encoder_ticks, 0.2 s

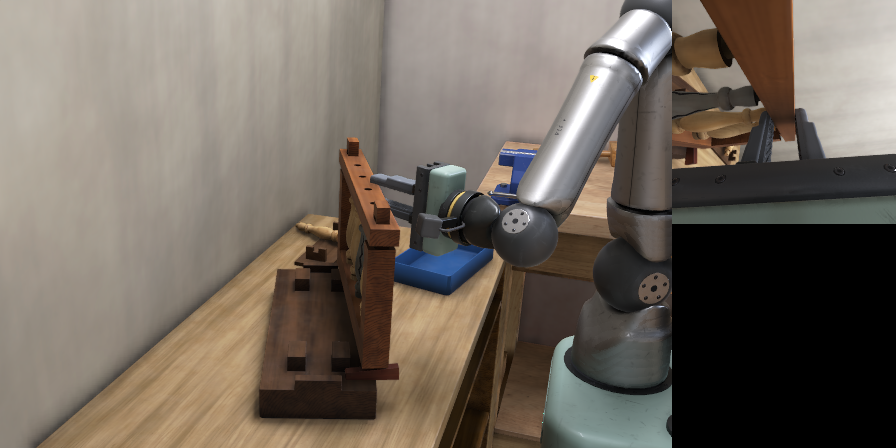R joints -30 1 32 137 -94 88 50, 392 184 242, 91 -41 1, -3 -3 100, 21. Torso joints 247. Base. Camera 134 1178 568, 29 -89 -34, -95 -31 2
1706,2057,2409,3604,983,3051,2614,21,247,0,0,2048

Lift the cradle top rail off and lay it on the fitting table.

1705,2066,2409,3599,979,3066,2637,0,247,0,0,2048
